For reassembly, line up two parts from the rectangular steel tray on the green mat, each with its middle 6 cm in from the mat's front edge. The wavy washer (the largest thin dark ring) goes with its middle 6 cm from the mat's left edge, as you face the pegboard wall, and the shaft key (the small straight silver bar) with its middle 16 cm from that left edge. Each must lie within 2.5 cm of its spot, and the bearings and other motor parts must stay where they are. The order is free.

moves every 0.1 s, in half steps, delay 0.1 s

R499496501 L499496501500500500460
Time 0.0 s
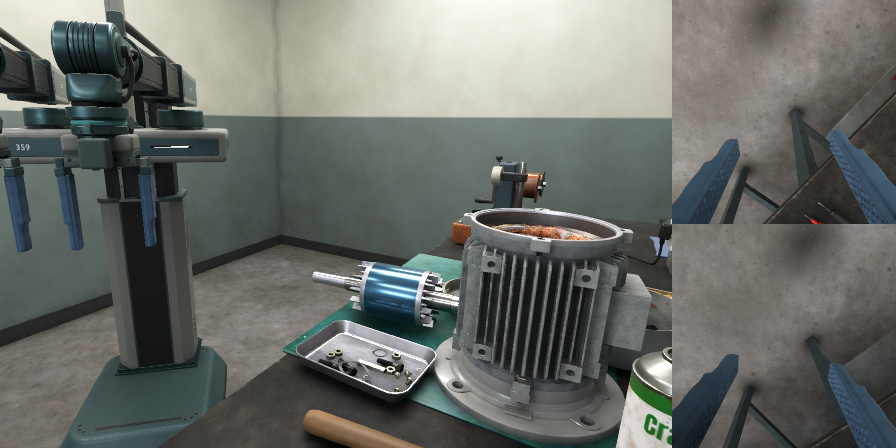C515 R387545376500600500598500522080e375482399 L424545384500600500598500521080e419482409

L516496499496496499460
L540496494489490497460
L565494491484482496500
L579492489480478494500
L590490489477474492460
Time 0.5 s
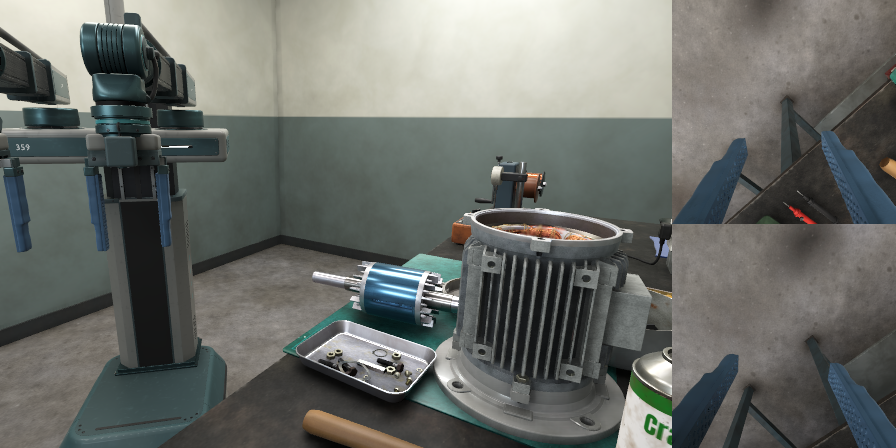C515 R387545376500600500598500522080e375482399 L436545382503599490595500532052e428482412

L593486491476474490460
L595484496477474489471
L596482497477476489500
L596480500479476487500
L596478503480474486500
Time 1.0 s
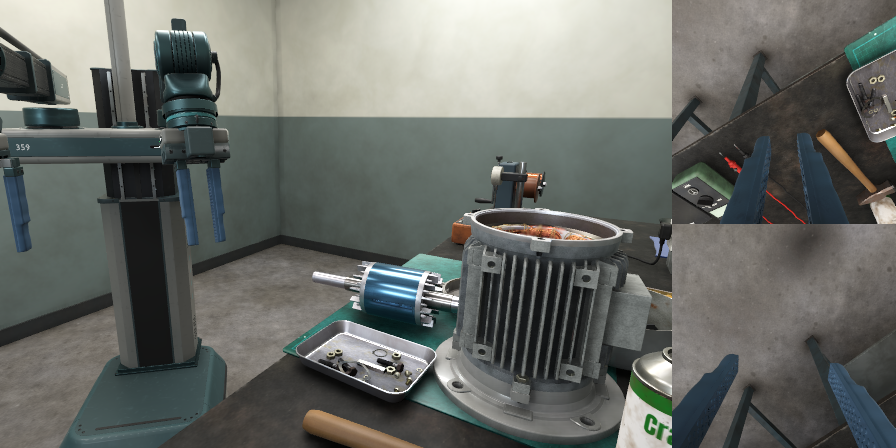C515 R387545376500600500598500522080e375482399 L462542381517595473585500553011e442482421

L596474506479474484500
L598472507479474484500
L599470511482476484500
L599470514483476483500
L599466517483474480500
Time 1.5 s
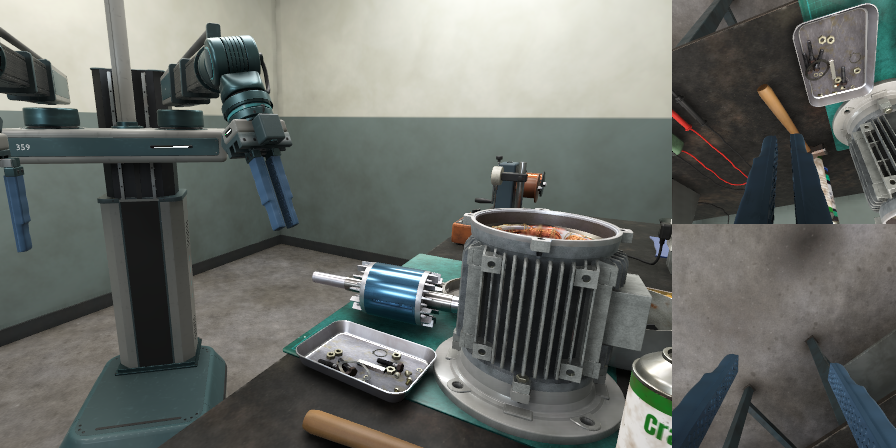C515 R388545376500600500598500522080e375482399 L488536383537585463570500571011e454482428

L598464518483474480500
L591464520484476482500
L583468521487478484500
L566472518491482486500
L552476515493486487500
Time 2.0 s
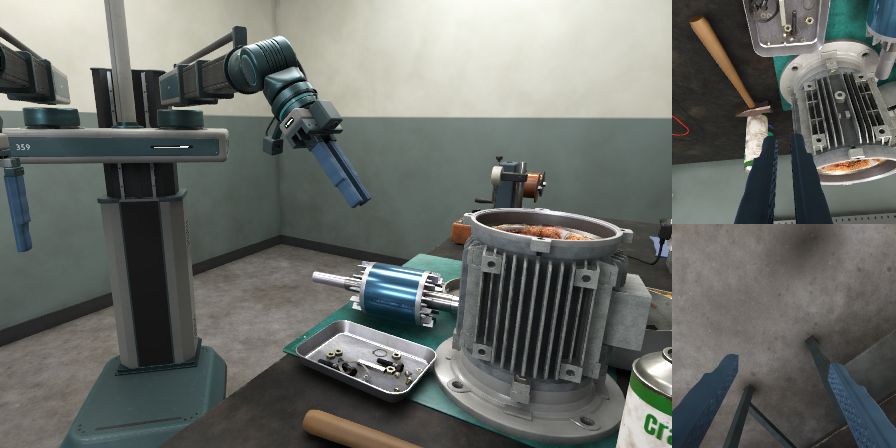C515 R388545376500600500598500522080e375482399 L511529388557574464554500584011e464482432

L530482510
L511488506
hold
L497494503500498500500
hold
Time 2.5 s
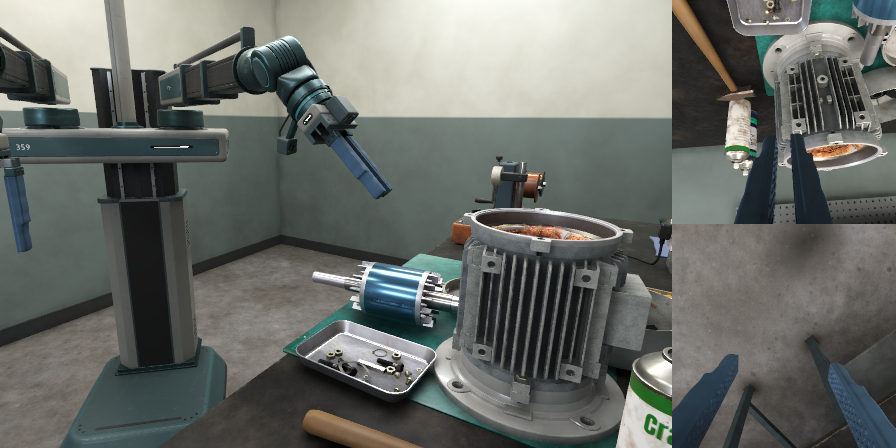C515 R388545376500600500598500522080e375482399 L516527389561571464551500586011e465482433

L497494500500500500500
hold
R499498501 L499498501
R499506501e500510500 L497506503e500510500
R499518501e500522500 L497518503e500522500
R499530501e500534500 L499528501e499534499
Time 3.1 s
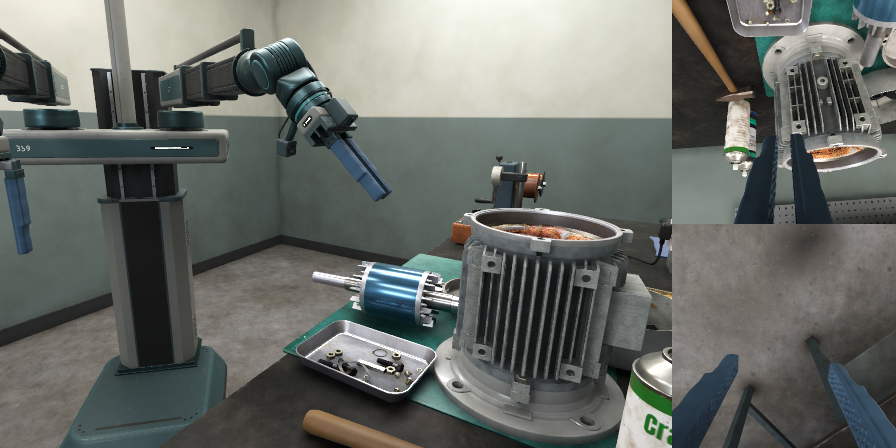C515 R388547376500600500598500522080e375483399 L515529389561571464551500586011e465483433

R499540501e500540500 L499538501e501540499
R499548501e500546500 L499546501e503546497
R499554501e500546500 L499554501e506546494
R499556501e500546500 L499552501e506546494
R499556501e500546500 L499550501e503546497
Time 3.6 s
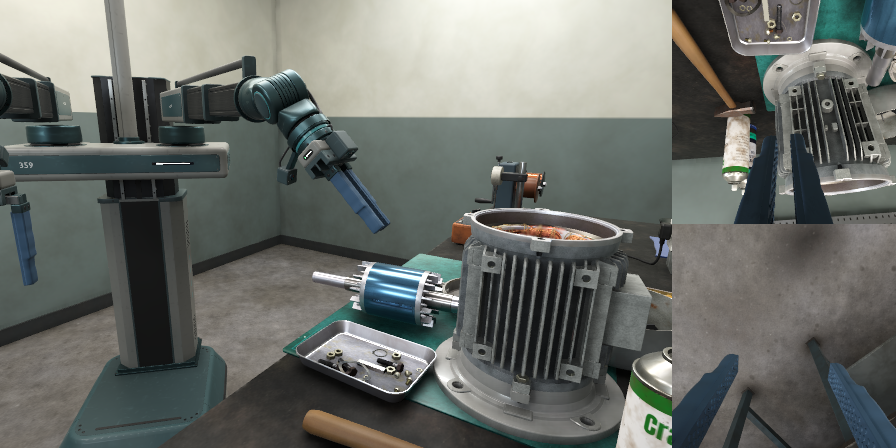C515 R388559376500600500598500522080e375496399 L516542389559572465551500586011e466496432

R497554503e500546500 L497548503e501546499
R497554503e500544500 L499546501e501544499
R499554501e500546500 L499546501e501546499
R499556501e501546499 L499548501e501546499
R499556501e501546499 L499548501e501546499
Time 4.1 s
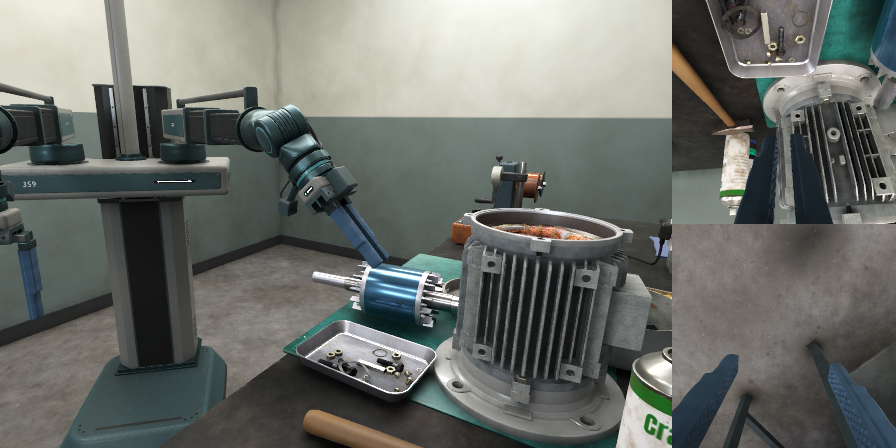C515 R388572376500600500598500522080e375509399 L515555389559572465551500586011e466509432

R499554501e501544499 L499546501e501544499
R499556501e501546499 L499548501e501546499
R499554501e501544499 L499546501e500544500
R499552501e501544499 L499544501e500544500
R499554501e501544499 L497546503e501544499
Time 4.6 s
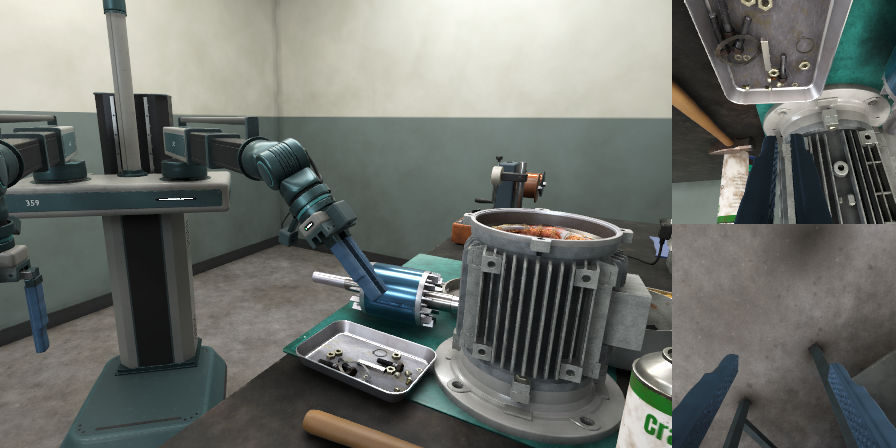C515 R388584376500600500598500522080e375521399 L516567389560572465551500586011e466521432

R499554501e501546499 L497548503e501546499
R499552501e501544499 L499546501e501544499
R499550501e501546499 L499544501e499546499
R499544501e501546499 L499536501e496546501
R499532501e501536499 L499526501e496536501
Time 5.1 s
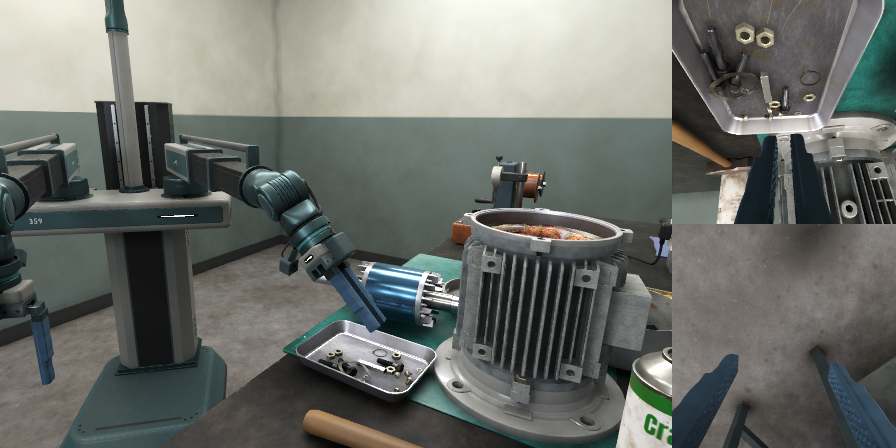C515 R388597376500600500598500522080e375534399 L516579389560571464551500586011e465534433

R499516501e501520499 L499514501e499520499
hold
hold
L499502484503504503500
L499510470506508508500
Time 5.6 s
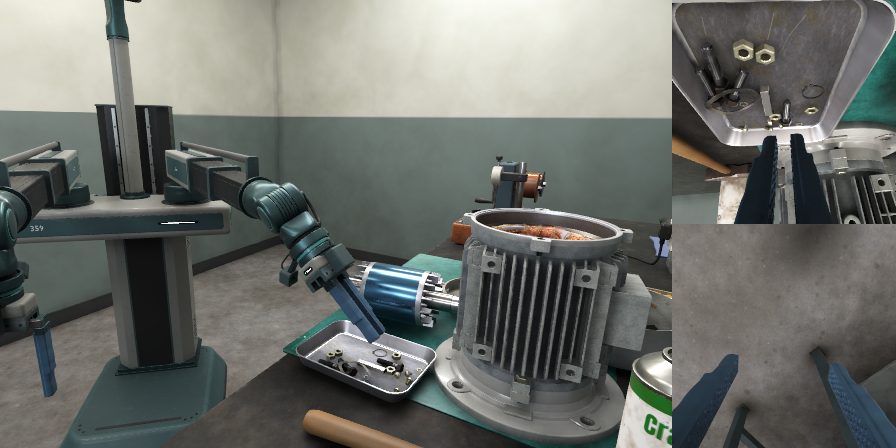C515 R387599376500600500598500522080e375536399 L515582388560572464552500586011e466536432

L500520475509506514500
L500524492510502516500
L500522500510502516500
L499518501510500516500
L500516503509500514500
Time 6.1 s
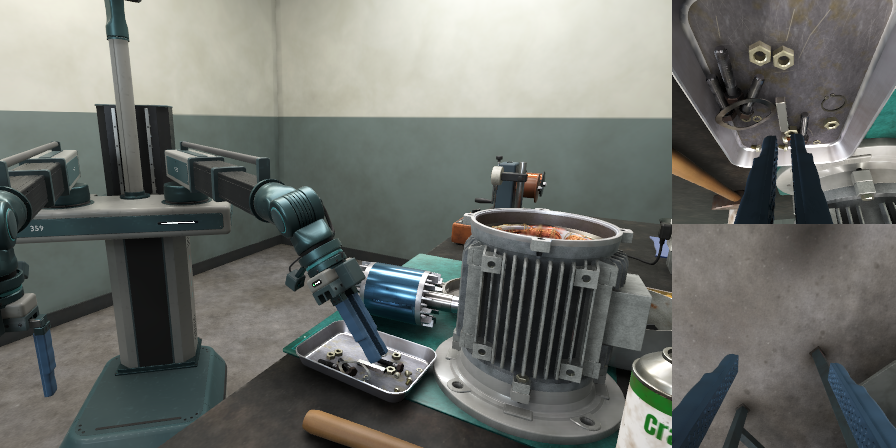C515 R387599376500600500598500522080e375536399 L516588384548582469554500584011e473536425

L499512501507500510500
L499506501506500508500
L499504501504500507500
L500502503
hold
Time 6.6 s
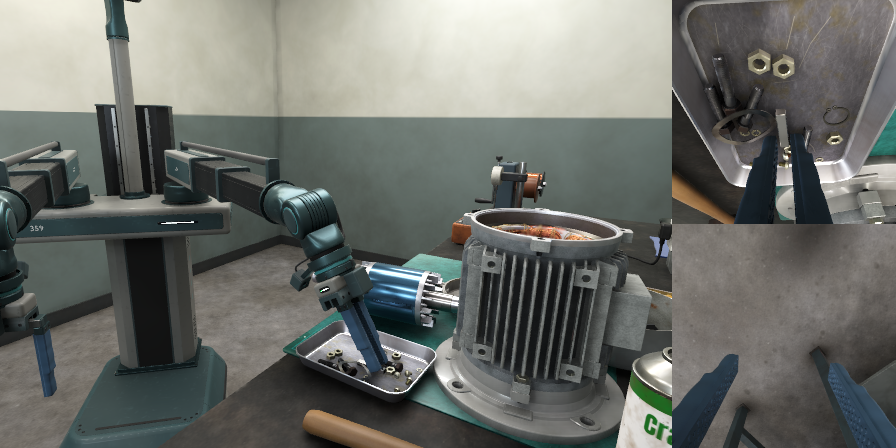C515 R388599376500600500598500522080e375536399 L516591384542587473554500584011e477536422

hold
L499494501500500500489
hold
hold
hold
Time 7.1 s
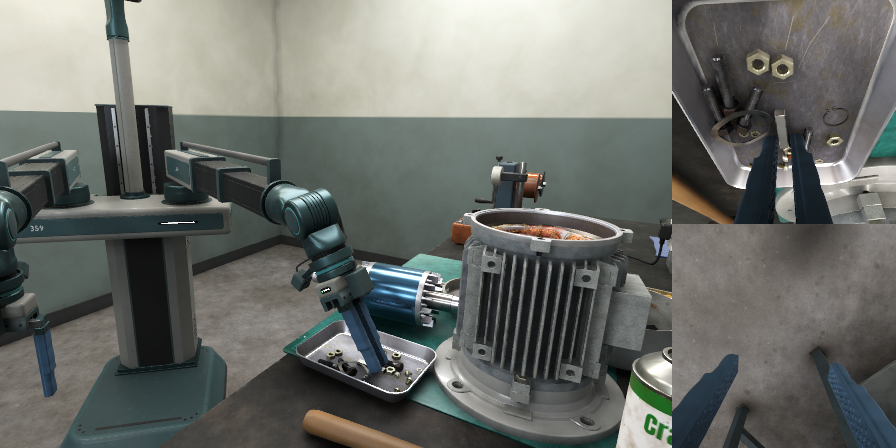C515 R388599376500600500598500522080e375536399 L516591384542587473554500584007e477536422

hold
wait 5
R499488501e501492499 L499486501e499492499
R499474501e501478499 L499472501e499478499
R499458501e501464499 L499456501e499464499
R499444501e501456499 L499444501e496456501
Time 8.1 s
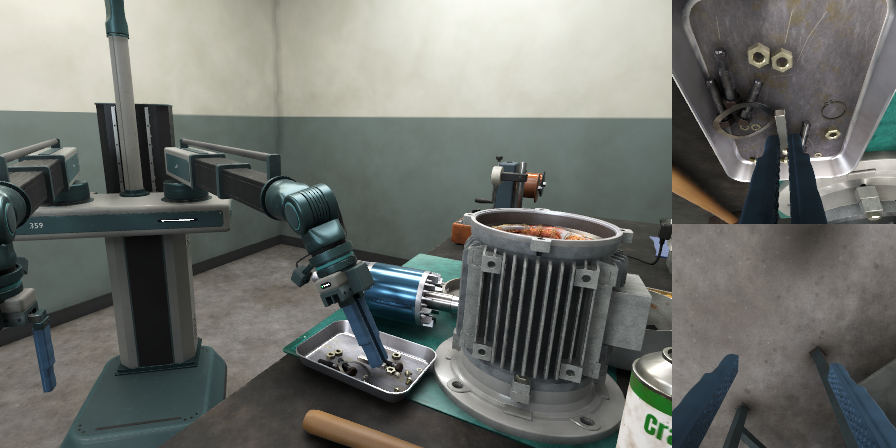C515 R388595376500600500598500522080e375532399 L516587384542587473554500584007e477532422

R499436501e501454499 L497434500e492454503
R499438501e501454499 L497436500e492454503
R499438501e501454499 L499440501e496454501
R499436501e501454499 L499440501e500454500
R499436501e501454499 L499440501e499454501
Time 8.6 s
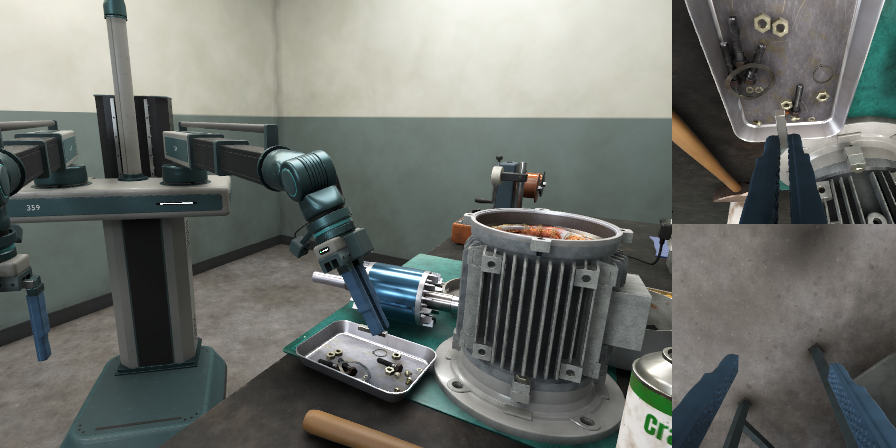C515 R388582376500600500598500522080e375519399 L516574384543586472554500584007e476519423

R499438501e501456499 L499442501e497456500
R499444501e501456499 L499446501e503456497
R499456501e501460499 L499458501e506460494
R499476501
hold
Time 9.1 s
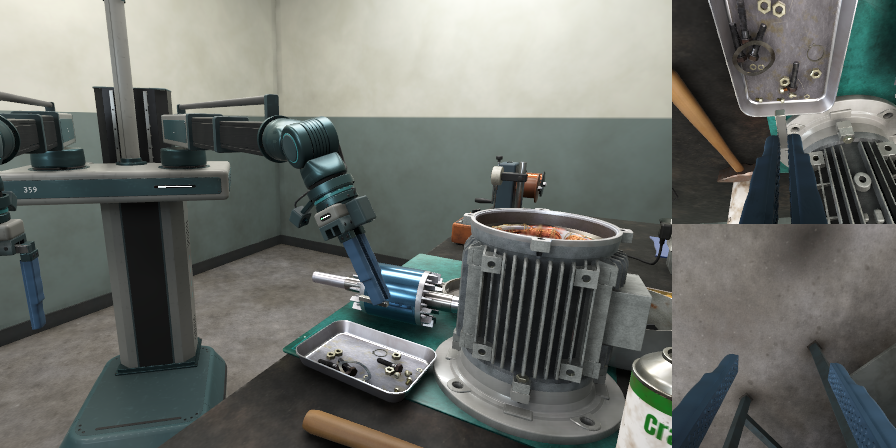C515 R388572377500600500598500522080e375509399 L516564384542587473554500584007e477509422

hold
R499496501
hold
L500492506499500499500
L514486525496500493500
L528476548493500487500
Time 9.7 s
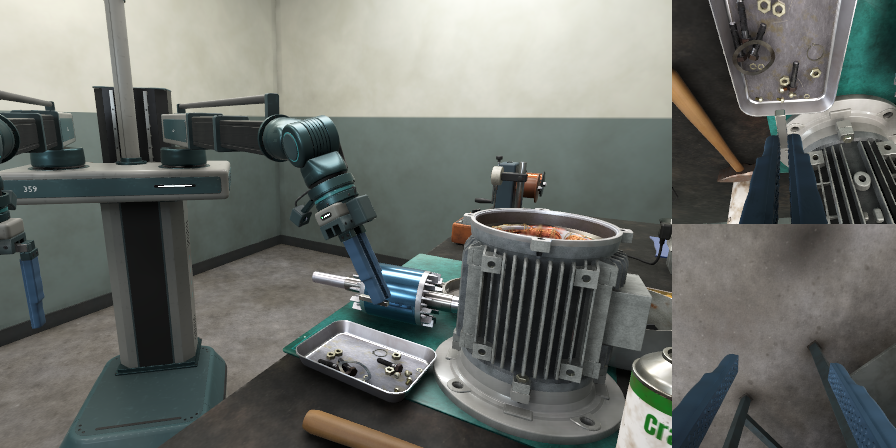C515 R388573376500600500598500522080e375509399 L516564385543586472554500584007e477509425

L543472571490500484500
L550470583490500484500
L551476590490500487500
L550482592494498492500
L547488592497498494500
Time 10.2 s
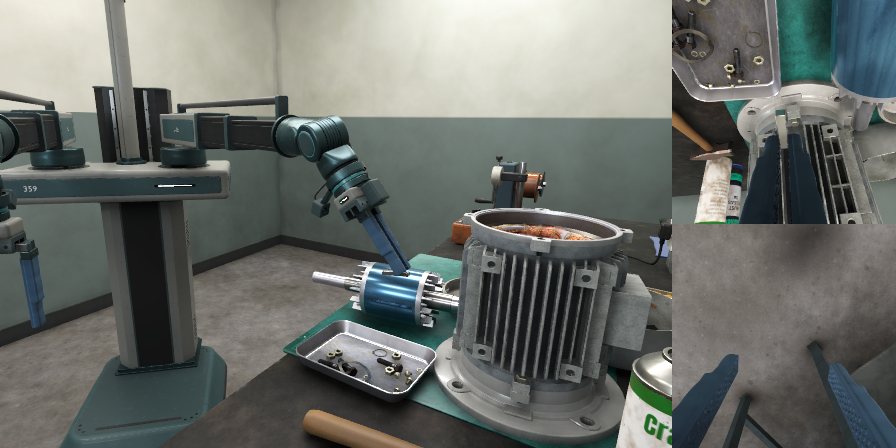C515 R388572376500600500598500522080e375509399 L528559405552578466554500584007e481509448

L545490593499500496500
L544492595
L540494596
L538498598500498500500
L536498598501498501500
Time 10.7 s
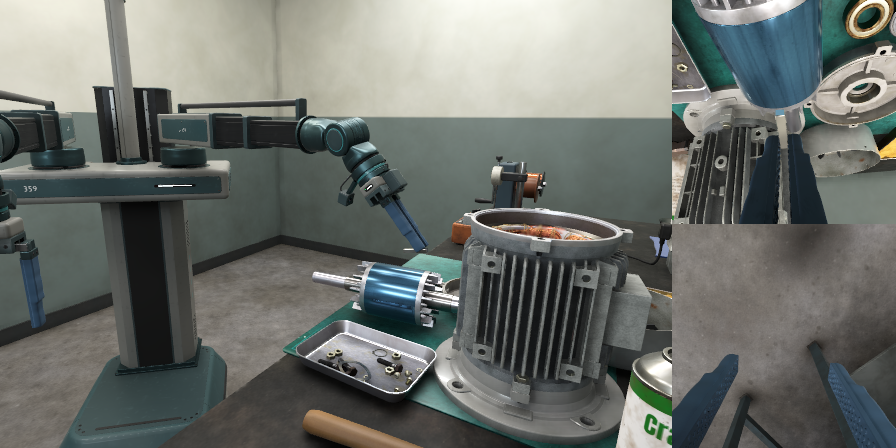C515 R388572376500600500598500522080e375509399 L540558429554577465554500584007e489509471

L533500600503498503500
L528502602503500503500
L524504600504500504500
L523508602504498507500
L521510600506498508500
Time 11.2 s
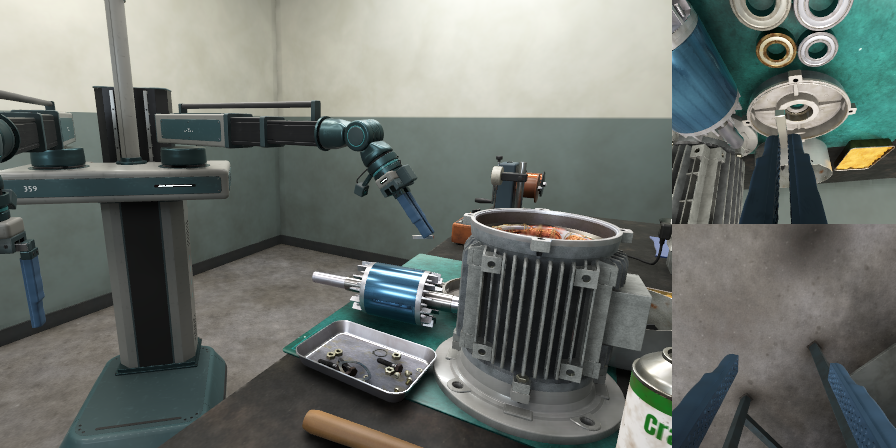C515 R388572376500600500598500522080e375509399 L548559456552579468553500585007e496509492

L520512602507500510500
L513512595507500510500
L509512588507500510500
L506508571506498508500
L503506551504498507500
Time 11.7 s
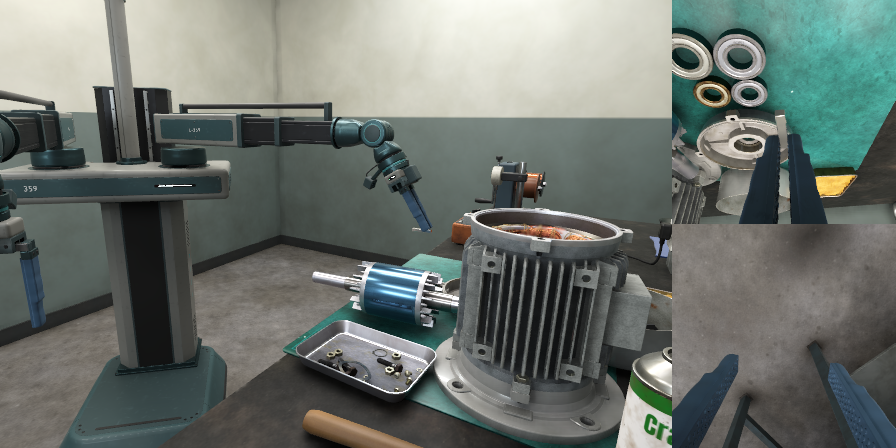C515 R388572376500600500598500522080e375509399 L552563480544585472553500585007e503509510

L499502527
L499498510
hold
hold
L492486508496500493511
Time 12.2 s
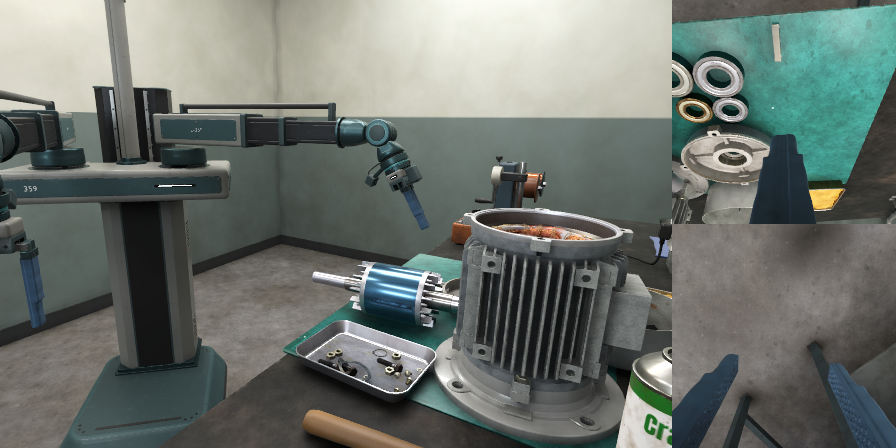C515 R388572376500600500598500522080e375509399 L553564485542587474552500585000e504509512

L483476517491500486500
L477468523489500480500
L479466521487500479500
L482470518489500483500
L486476514491500489500
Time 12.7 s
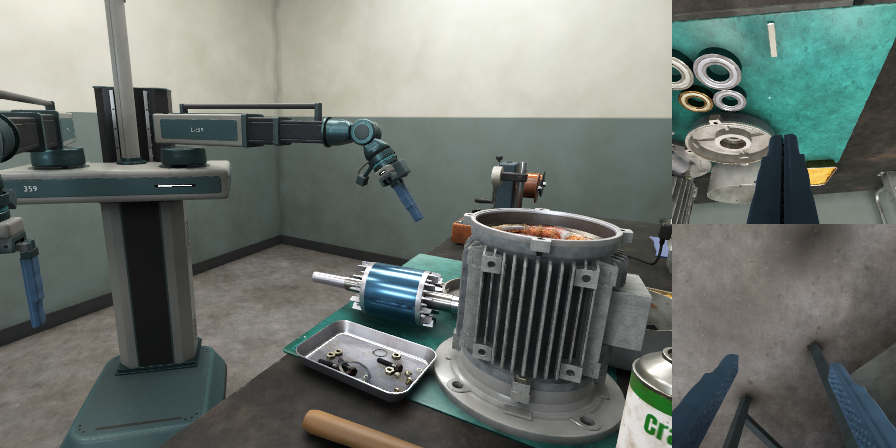C515 R388572376500600500598500522080e375509399 L549558489554578467553500585011e491509521

L493484507496500493500
hold
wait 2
L497496503
hold
R499500501 L497500503
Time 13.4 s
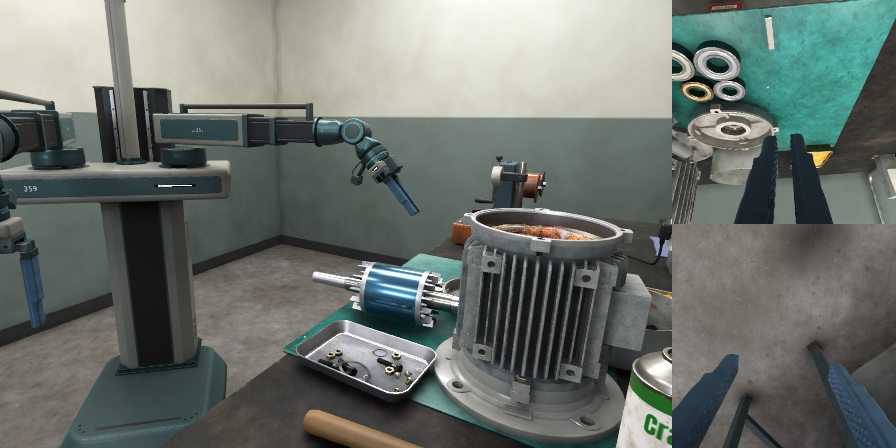C515 R388572376500600500598500522080e375509399 L548556491557574465552500585011e489509522

R499510501e500514500 L497510503e500514500
R499526501e500530500 L499526501e500530500
R499542501e500540500 L499540501e501540499
R499554501e500546500 L499552501e504546496
R497556503e500546500 L497554500e504546496
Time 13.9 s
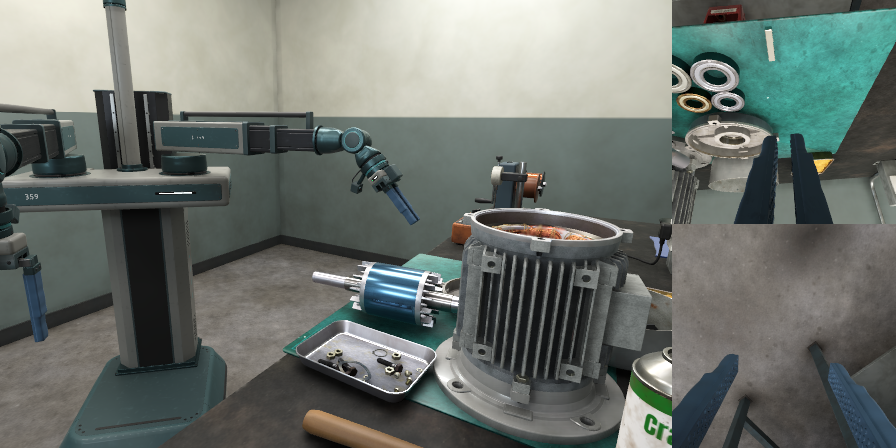C515 R388580376500600500598500522080e376517399 L548565491556575466552500585011e490517522

R497556503e500546500 L497552500e503546497
R499554501e500544500 L497548503e500544500
R497556500e500544500 L497548503e500544500
R499554501e500544500 L497548503e500544500
R497554503e500546500 L499548501e500546500
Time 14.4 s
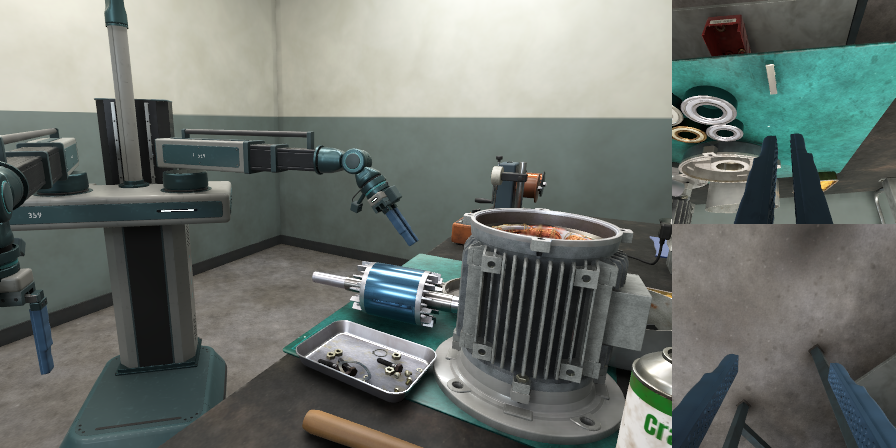C515 R388593376500600500598500522080e375530399 L547578491556576466552500585011e490530522

R499550501e500546500 L499542501e499546501
R499538501e500542500 L499532501e494542503
R499520501e500524500 Le494524503
Re500506500
hold
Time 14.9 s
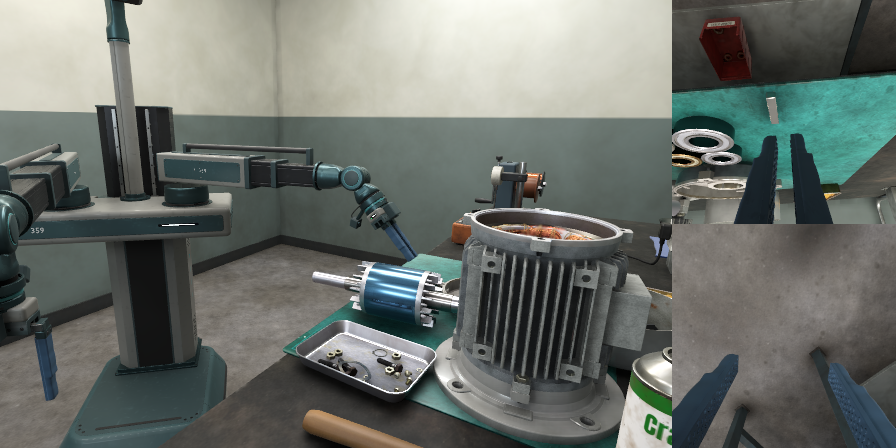C515 R388600377500600500598500522080e375538399 L548585491557575465552500585011e489538522

hold
hold
L492506497503504506500
L486516494506506511500
L487520496509506514500
L493520499510502513500
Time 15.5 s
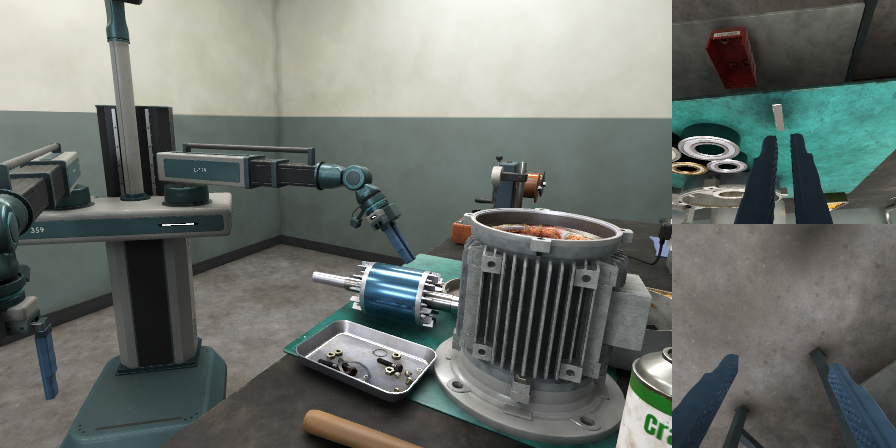C515 R388601376500600500598500522080e376538399 L546588490551579466555500583011e492538521

L497516500510500513500
L499514499509500511500
L499508501506500508500
L499504501503500506500
L499502501501500504500
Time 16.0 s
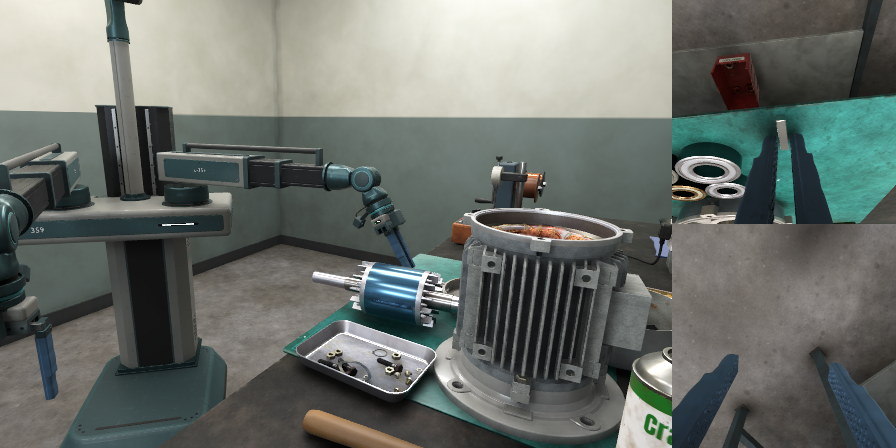C515 R388601377500600500598500522080e376538399 L546592489543586472555500583011e496538518

hold
hold
L496496501500500500489
hold
hold
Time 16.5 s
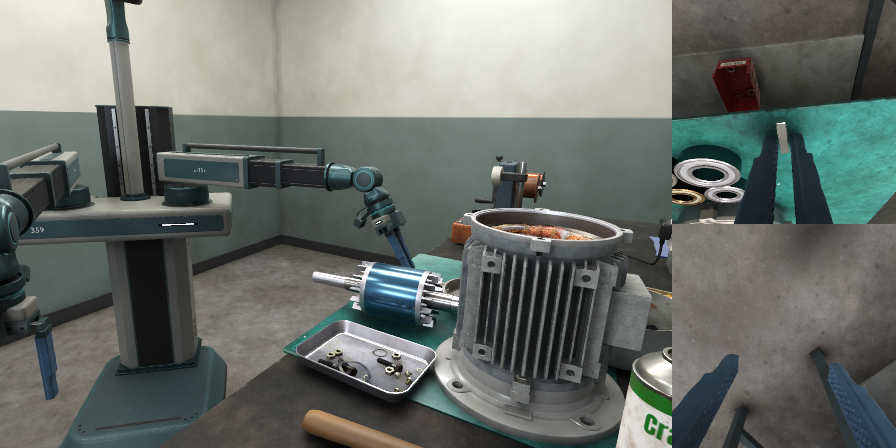C515 R388601377500600500598500522080e376538399 L546592489542586472555500583011e497538517

hold
hold
hold
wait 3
L499484501494500492500
L500472500489500483500
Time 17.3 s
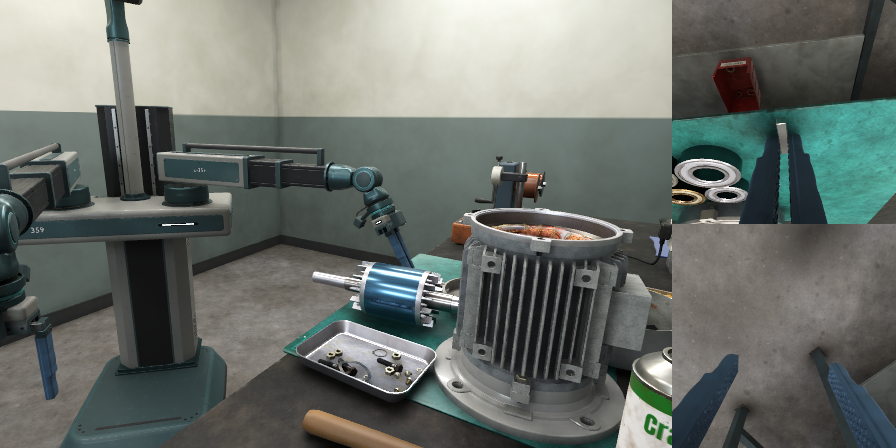C515 R388601377500600500598500522080e375538399 L546591489544585471555500583007e496538518

L504464499487500479500
L513466493487498479500
L523482486494496492500
L527502482501496504500
L520516486506498511500
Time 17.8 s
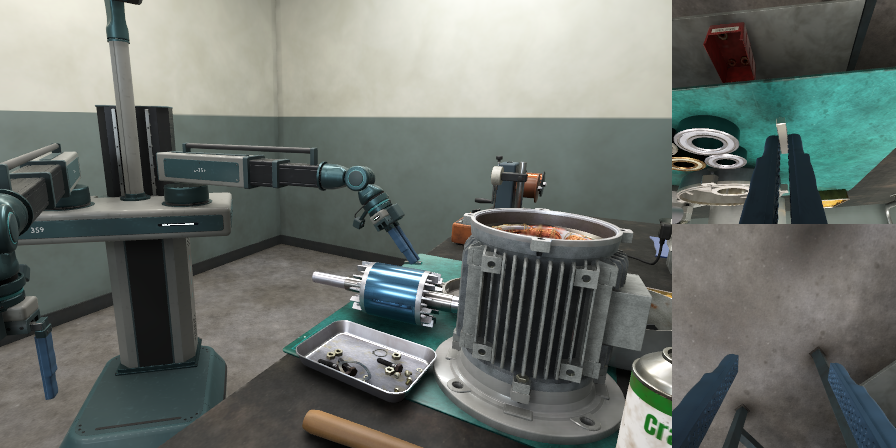C515 R388601376500600500598500522080e376538399 L550587486553578467554500584007e495538518

L507518496509498514500
L499516501509498511500
L499512501507500510500
L499508501506500508500
L499506501504500507500
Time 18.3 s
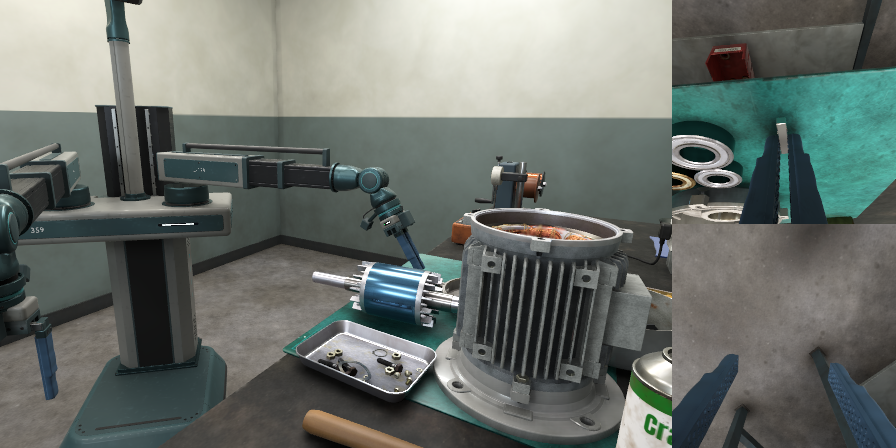C515 R388601377500600500598500522080e376538399 L552591486545585472553500585007e501538513

hold
hold
hold
hold
L499496501500500500510
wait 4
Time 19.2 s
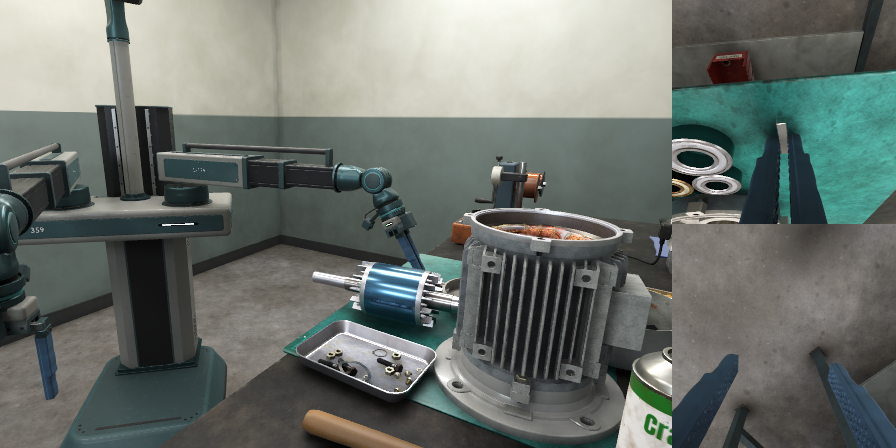C515 R388601377500600500598500522080e375538399 L551592486543586473553500585017e502538513

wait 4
R497496500
R497488500e499492499 L497488503e500492500
R499474501e500478500 L497474503e500478500
R499458501e500464500 L499456501e499464501
R499444501e500456500 L499444501e496456501
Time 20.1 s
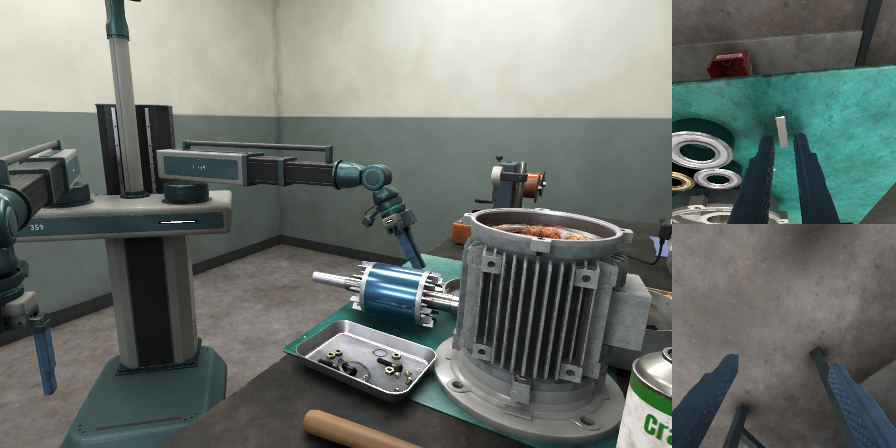C515 R388596376500600500598500522080e375533399 L551588486543586473553500585017e502533513

R499436501e500454500 L499436501e493454504
R499438501e500454500 L499438501e493454504
R499438501e500456500 L499442501e497456500
R499438501e500454500 L497442500e499454501
R497438503e500456500 L497444500e500456500
